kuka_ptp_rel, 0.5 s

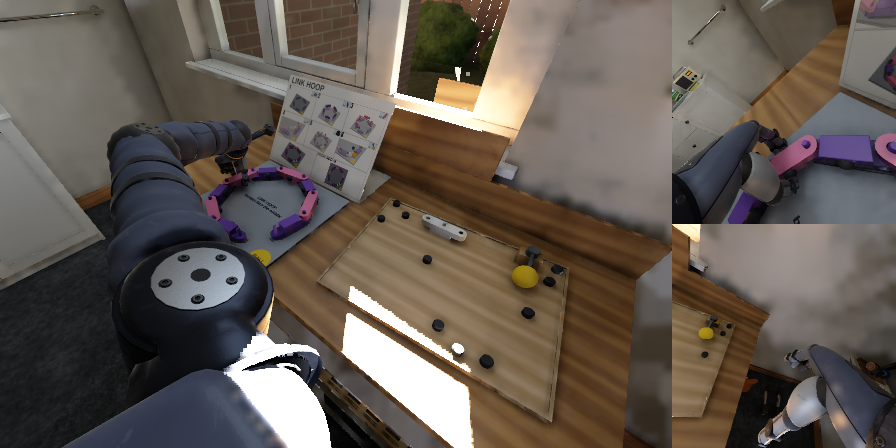R joints 111 36 -80 112 79 -96 74, 500 -97 1061, 0 0 -100, 100 0 0, 96, tips 15 -12 123, 21 106 124, 4 106 125, -13 107 122, -28 104 102. L joints 73 93 -101 52 70 -51 73, 275 878 764, 2 0 -100, 13 -99 0, 33, tips 15 -21 124, 23 -70 126, 6 -70 125, -10 -43 56, -22 -42 51. Torso joints 568. Head 56 43. Camera 96 68 1285, 41 60 -68, 83 -56 0

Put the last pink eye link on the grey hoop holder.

R: PTP_REL {A1 0.00, A2 0.15, A3 0.04, A4 0.12, A5 0.03, A6 0.01, A7 -0.01}
L: PTP_REL {A1 1.08, A2 1.08, A3 1.87, A4 1.22, A5 -1.54, A6 -2.08, A7 -0.73}
L: GRIP(42.2)
L: SET_thumb({thumb_x -1.8, thumb_y 19.9, thumb_z 3.3})
L: SET_index({index_x 1.0, index_y -13.0, index_z 2.1})
L: SET_middle({middle_x 0.8, middle_y -12.3, middle_z 2.9})
